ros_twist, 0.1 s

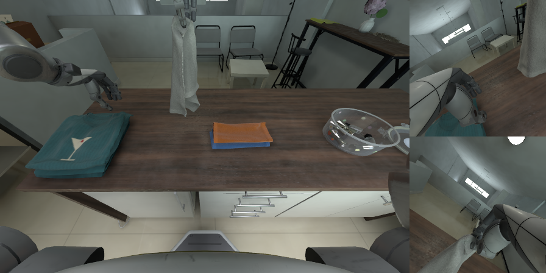R 630 62 1312, 39 0 -92, 92 1 39, 1, tips 16 34 134, 25 51 135, 7 52 136, -11 51 132. L 551 332 1091, 8 -15 -99, -100 -1 -8, 42, tips 14 -22 134, 25 -80 135, 7 -80 135, -11 -80 131. Base. Head 0 49. Camera 133 2 1380, 66 0 -75, 0 -100 0

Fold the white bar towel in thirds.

right_twist: {linear: {x: 0.000, y: 0.000, z: 0.000}, angular: {x: 0.00, y: 0.00, z: 0.00}}
right_gripper: {position: 0.000}
right_thumb: {thumb_x: 0.000, thumb_y: 0.000, thumb_z: 0.000}
right_index: {index_x: 0.000, index_y: 0.000, index_z: 0.000}
right_middle: {middle_x: 0.000, middle_y: 0.000, middle_z: 0.000}
right_ring: {ring_x: 0.000, ring_y: 0.000, ring_z: 0.000}
left_twist: {linear: {x: 0.000, y: 0.000, z: 0.000}, angular: {x: 0.00, y: 0.00, z: 0.00}}
left_gripper: {position: 0.042}
left_thumb: {thumb_x: 0.000, thumb_y: 0.000, thumb_z: 0.000}
left_index: {index_x: 0.000, index_y: 0.000, index_z: 0.000}
left_middle: {middle_x: 0.000, middle_y: 0.000, middle_z: 0.000}
left_ring: {ring_x: 0.000, ring_y: 0.000, ring_z: 0.000}
cmd_vel: {linear: {x: 0.000, y: 0.000}, angular: {z: 0.00}}
head: {pan: 0.00, tilt: 0.00}
